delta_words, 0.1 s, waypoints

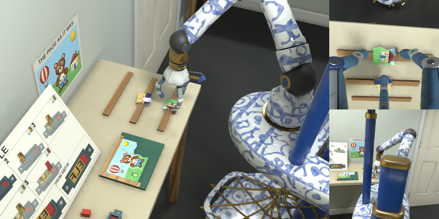R 95 1113 1131, -1 100 -1, -70 -1 -72, 70, tips 0 -43 146, 38 22 147, -38 21 147. Camera 1164, 4 72 69, 100 -5 0

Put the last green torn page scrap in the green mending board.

R down 2 near 1 close 1t500500500i500500500m500500500
